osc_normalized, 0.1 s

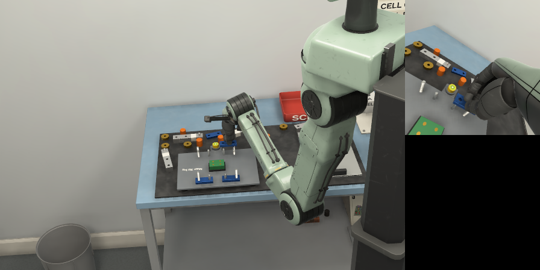R 599 -185 97, 12 1 -99, 70 -71 8, 0, tips 19 49 148, 30 62 148, 8 73 152, -13 51 68. Base. Camera -501 911 1222, 61 -54 -58, -70 -71 -8

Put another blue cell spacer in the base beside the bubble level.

[-0.003, -0.004, -0.013, -0.004, 0.003, 0.002, 1.00, 0.000, 0.000, 0.000, 0.000, 0.000, 0.000, 0.000, 0.000, 0.000, 0.000, 0.000, 0.000, 0.000, 0.000, 0.000]
